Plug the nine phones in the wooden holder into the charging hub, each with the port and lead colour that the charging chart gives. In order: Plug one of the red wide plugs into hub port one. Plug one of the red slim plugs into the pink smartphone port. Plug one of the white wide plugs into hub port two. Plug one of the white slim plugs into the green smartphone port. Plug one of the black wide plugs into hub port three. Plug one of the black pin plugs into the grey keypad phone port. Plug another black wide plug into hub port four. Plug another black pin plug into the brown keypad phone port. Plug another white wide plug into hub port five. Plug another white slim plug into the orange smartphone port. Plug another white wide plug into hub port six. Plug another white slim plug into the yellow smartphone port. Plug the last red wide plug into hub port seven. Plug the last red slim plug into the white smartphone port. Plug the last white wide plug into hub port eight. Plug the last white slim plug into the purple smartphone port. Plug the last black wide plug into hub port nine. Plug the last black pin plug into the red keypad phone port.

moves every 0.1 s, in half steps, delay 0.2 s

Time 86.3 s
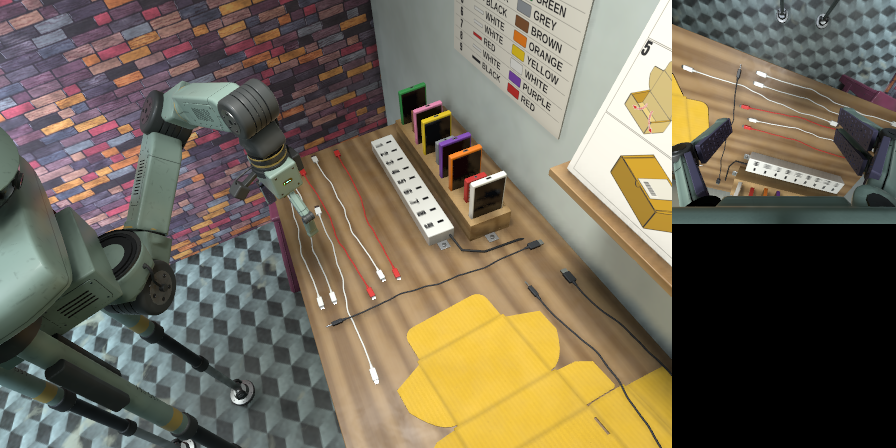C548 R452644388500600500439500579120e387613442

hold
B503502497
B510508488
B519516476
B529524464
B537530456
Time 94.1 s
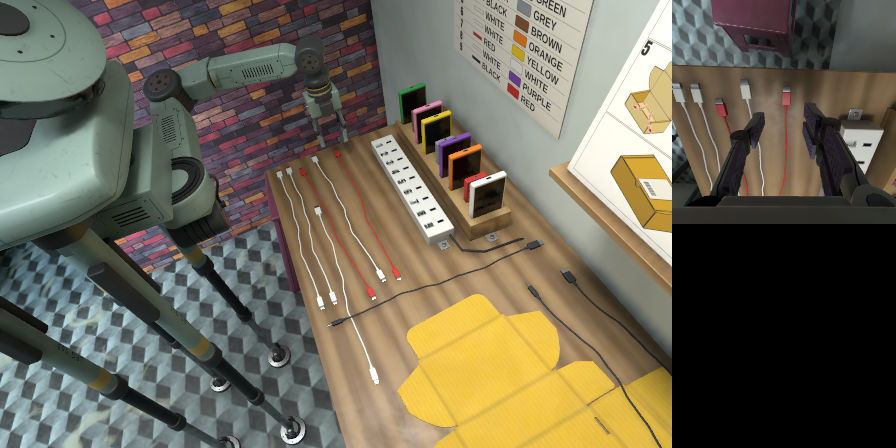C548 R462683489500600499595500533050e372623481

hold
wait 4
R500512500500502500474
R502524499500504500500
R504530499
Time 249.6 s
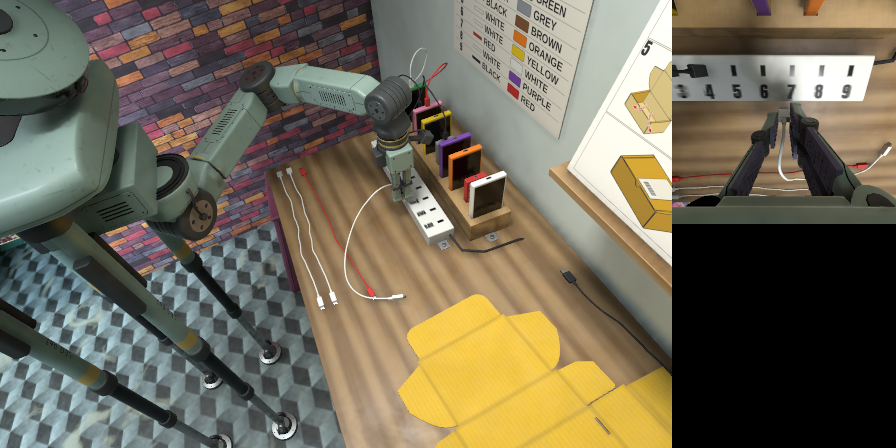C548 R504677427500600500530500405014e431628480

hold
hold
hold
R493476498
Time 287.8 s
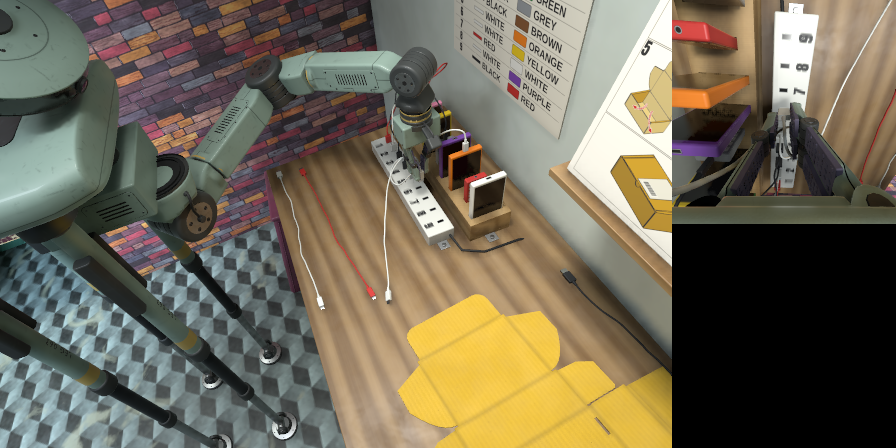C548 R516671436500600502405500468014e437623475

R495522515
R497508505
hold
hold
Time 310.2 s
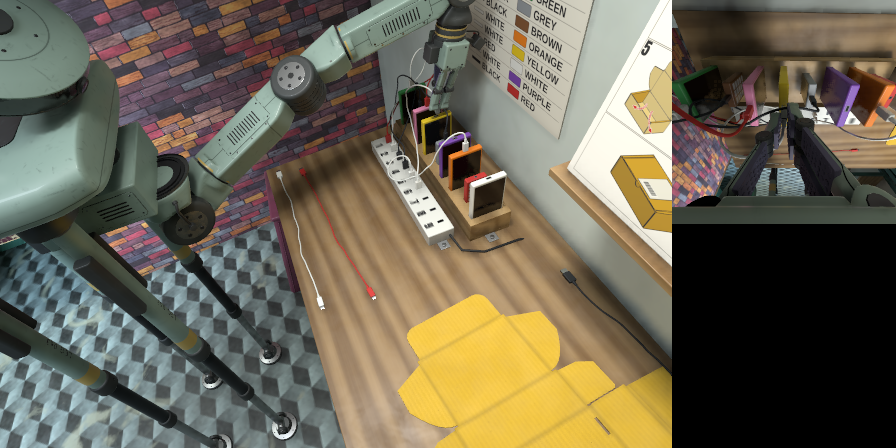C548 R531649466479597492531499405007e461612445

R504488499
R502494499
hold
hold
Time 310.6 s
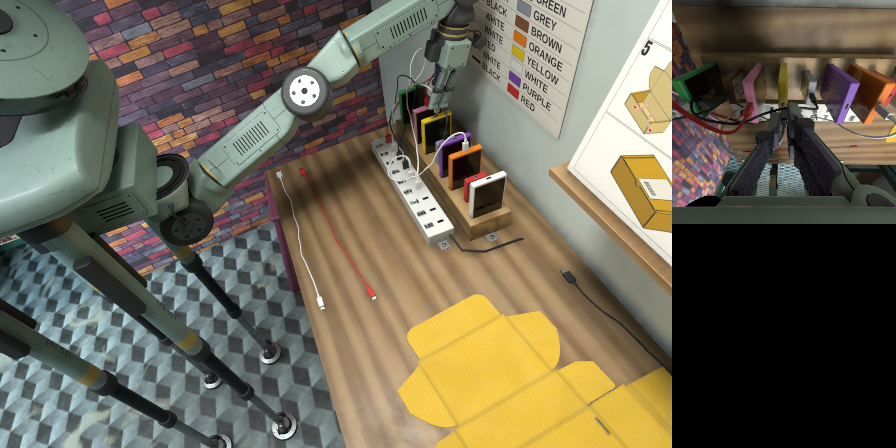C548 R532647466477597493531500405007e465613439

hold
R501500502500500500500
hold
hold
hold
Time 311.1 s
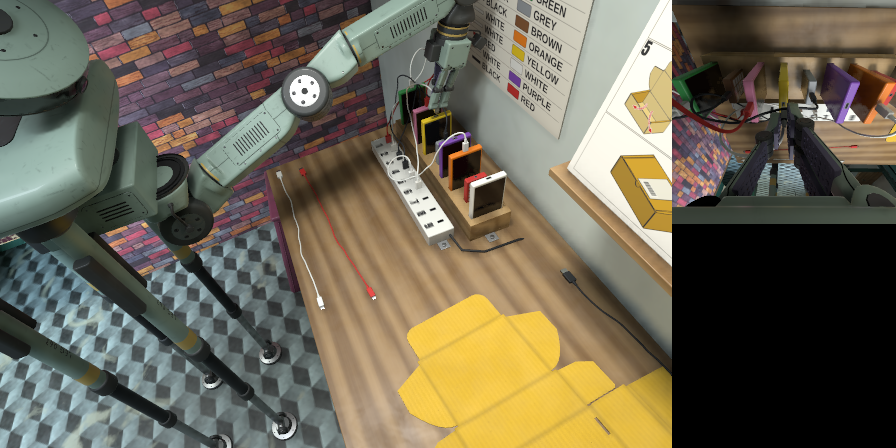C548 R532647466477597493531500405007e465613439

R498504501
R497510500
R497512500499500498500
R497512500
R500512500
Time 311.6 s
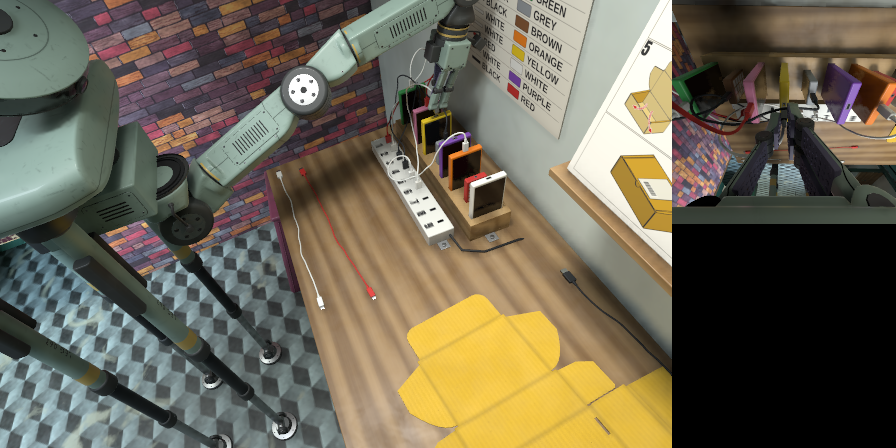C548 R531648466477597493531500405007e462611442

R503514500
R501518502
R501522502
R501520502
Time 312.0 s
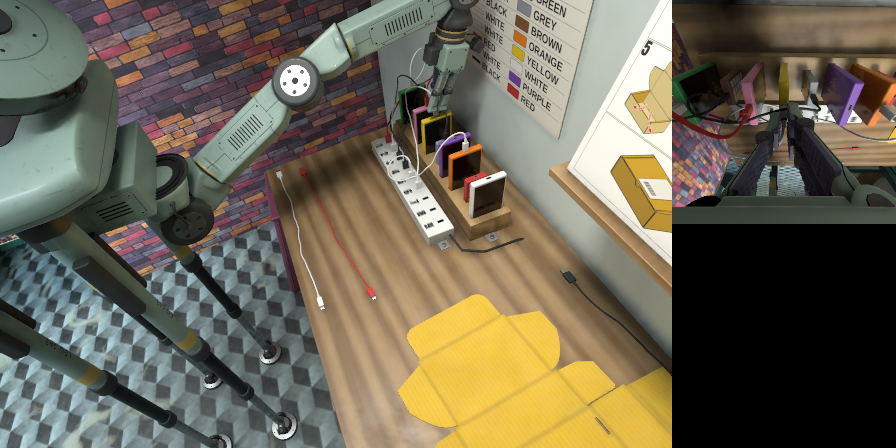C548 R531649466478597493531500405007e461609443

hold
hold
R503508500
R503504500500500500513
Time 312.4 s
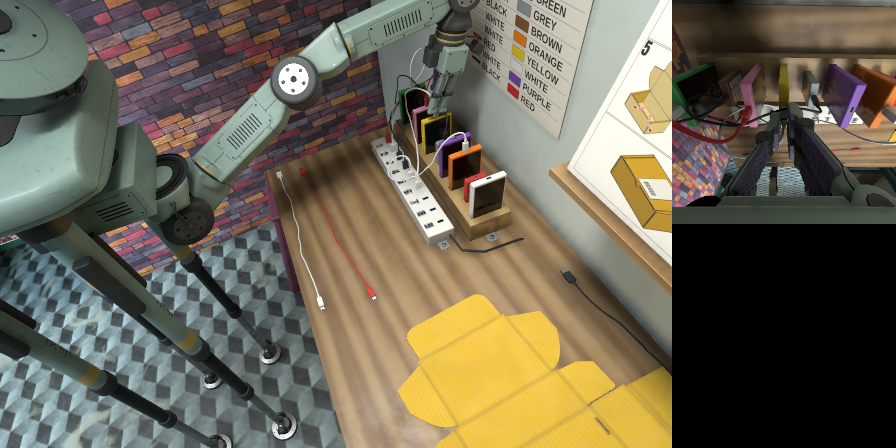C548 R531650466478597492531500405007e460609444

hold
hold
R500498500
hold
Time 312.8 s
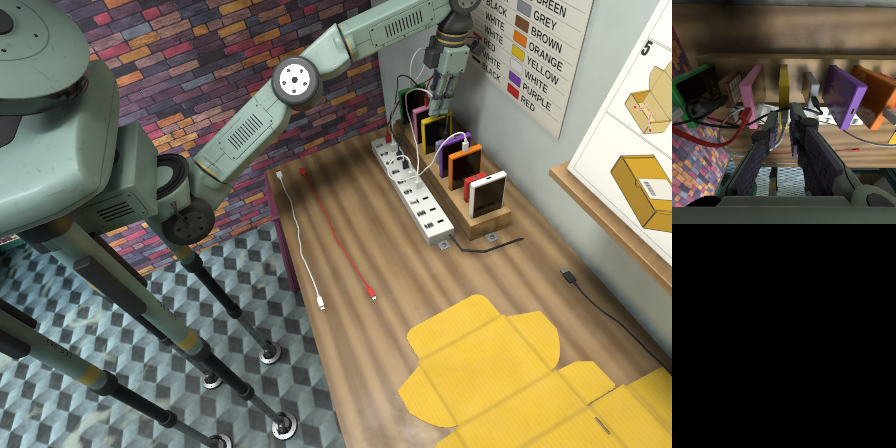C548 R531651466478597492531500405021e460609444

hold
hold
R501472502504500492500e477482519
R498444501507498481530e449452538
R480428504509490474500e409430559
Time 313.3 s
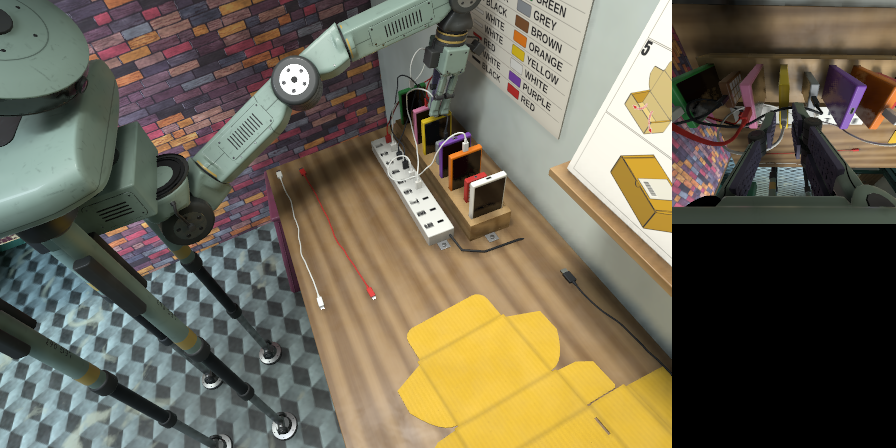C548 R531649466480598493531500405021e459608445

R461432504511480473500e387440575
R433452507510466478500e374462589
R396486507505446488500e362488597
R369516509500434497500e357514595
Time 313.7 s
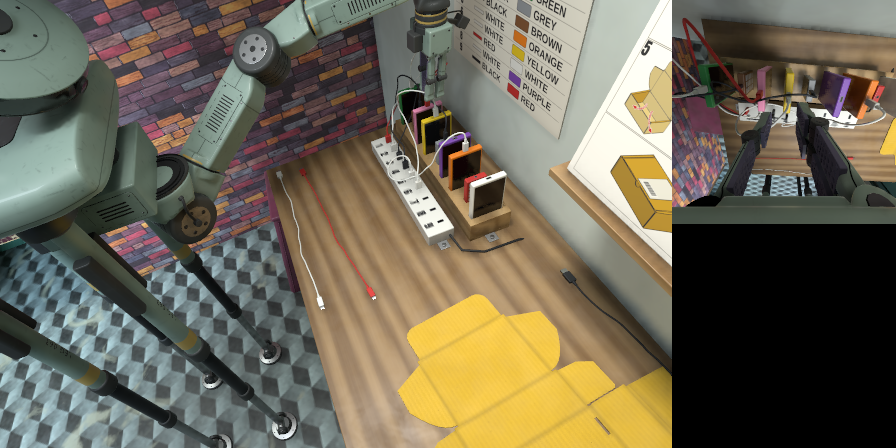C548 R524636467498600500543501410040e438596460

R363528509496430501500e370540584
R362528510497430503500e375552572
R360526511497428503500e371534549
R359528510497428503500e366518527
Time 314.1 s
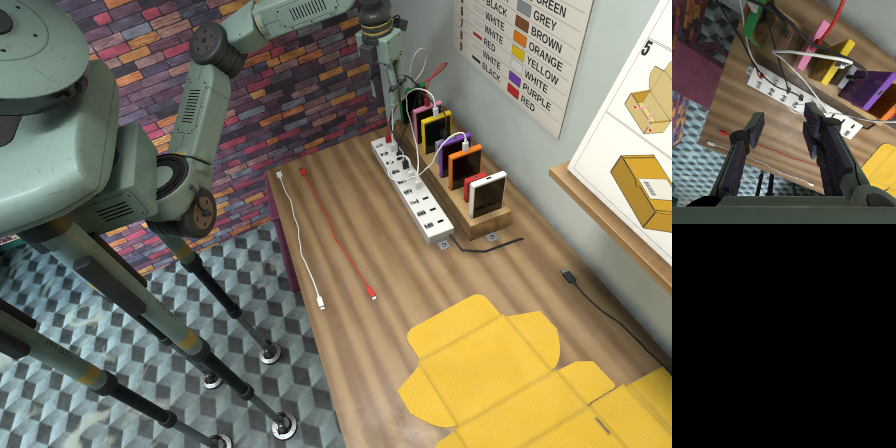C548 R496640469501600501581499441050e409602479

R360528508497430503500e368526518
R363530509495430504500e373538511
R362530510495428504500e368530496
R366536509495432504500e368518478
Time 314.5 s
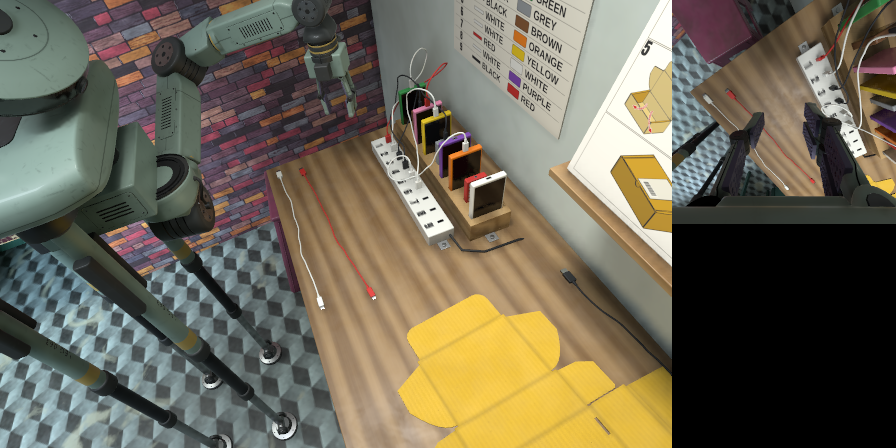C548 R467645472502600501599498489050e379607483

R373548508497436503500e371518465
R396572507497448503500
R432598503497466503500
R464614501497482503500
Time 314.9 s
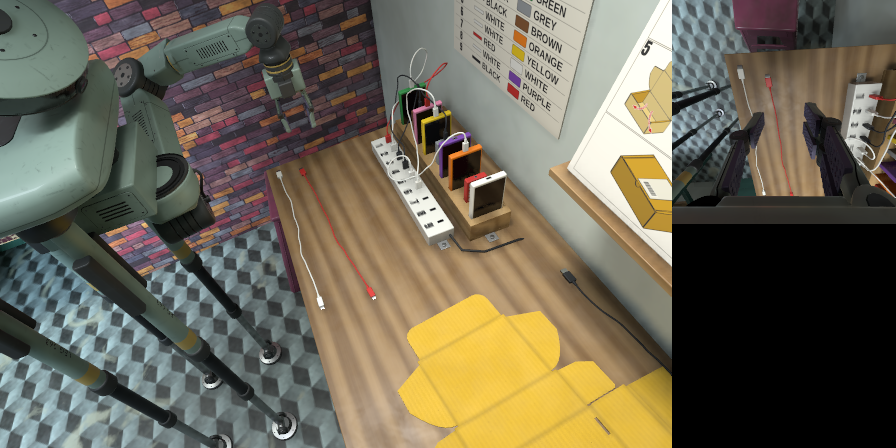C548 R442655474502600501595498533050e353612478

R487616500
R497604500
R500584500498500501500
R500550500e502528509
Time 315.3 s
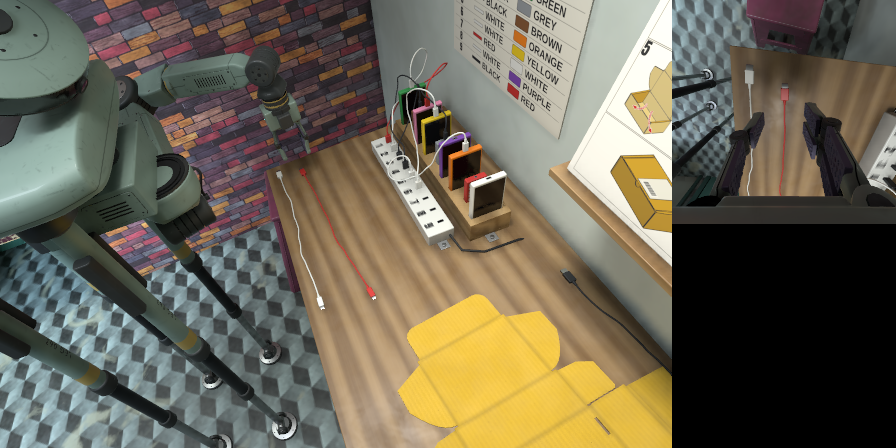C548 R437679474501600500592500540050e347622478

R500522500
hold
hold
hold
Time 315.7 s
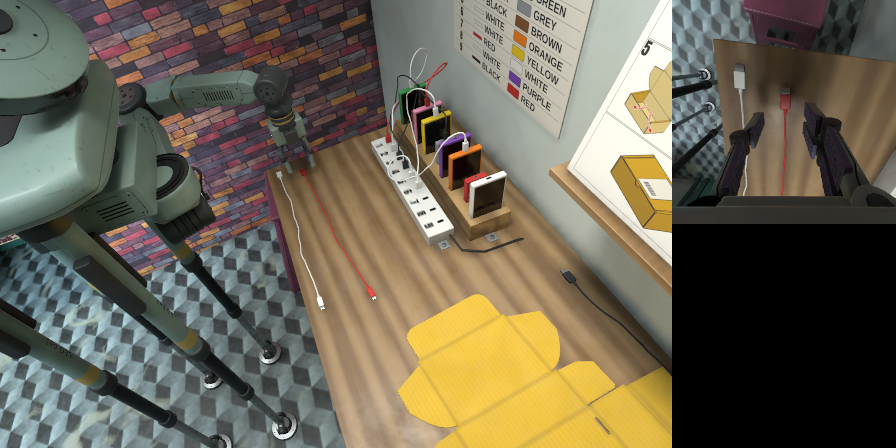C548 R437685474500600499592500540050e347625480

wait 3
R500512500501500502473
R500522500
R502528499502502499500
R501524502502502499500
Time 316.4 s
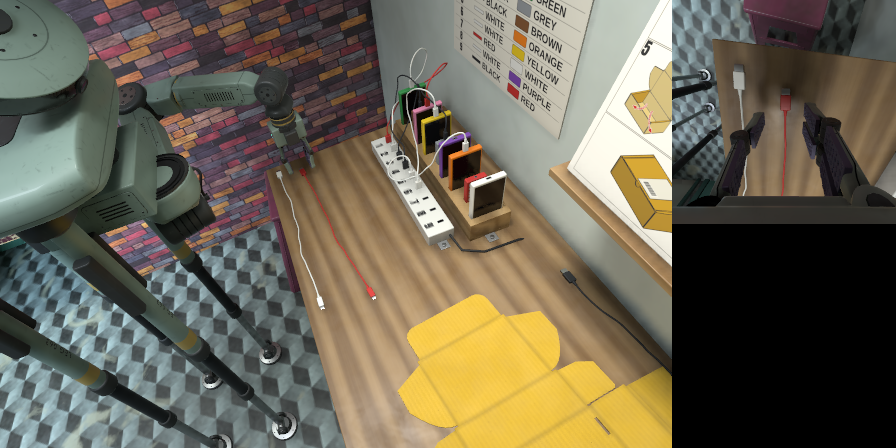C548 R437687474500600500592500540044e348626480

R500514500
R500506500
R500512500
R500520500
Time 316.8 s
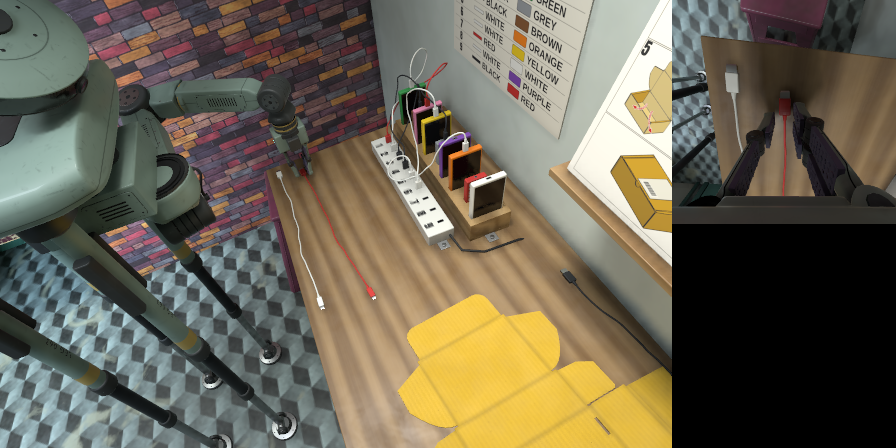C548 R438691474500600500592500539023e348627480

R500516500
R500506500
hold
R500500500500500500488
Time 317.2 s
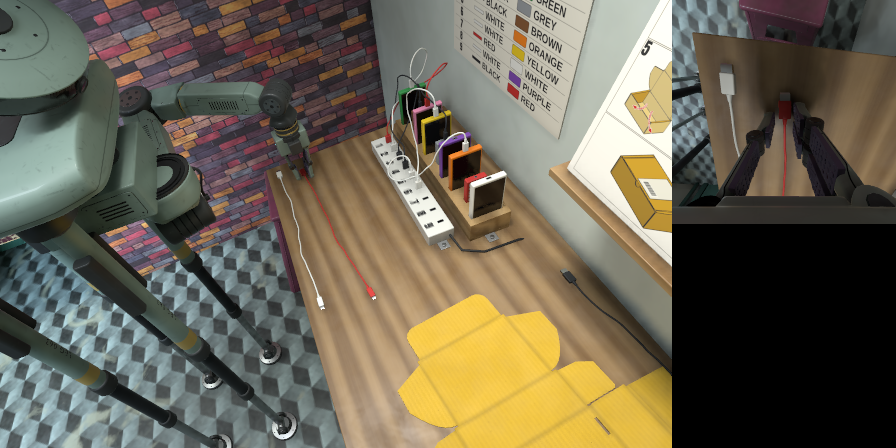C548 R438694474500600500592500539023e348628481

hold
hold
hold
hold
hold
